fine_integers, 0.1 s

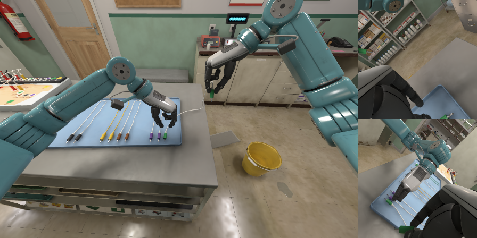R 557 -112 192, -2 8 -100, 5 100 7, 1, tips 16 36 124, 16 57 126, 6 45 62. L 510 47 72, 0 0 -100, -2 100 0, 7, tips 15 -31 125, 16 -62 125, 6 -44 75. Base. Head 0 43. Camera 202 0 389, 73 0 -68, 0 -100 0
55700,-11157,19217,-698,-31178,-1170,60,1576,3555,12414,1583,5743,12562,636,4486,6248,51046,4747,7157,-320,31382,50,727,1501,-3062,12464,1556,-6216,12509,581,-4361,7465,0,0,0,7,7512

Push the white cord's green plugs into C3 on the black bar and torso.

55703,-11144,19219,-699,-31179,-1170,0,1684,4849,12014,1883,4343,12062,633,4490,6241,50846,4947,5457,-46,31383,49,745,1511,-3051,12469,1535,-6283,12517,568,-4346,7460,0,11,1,30,7495
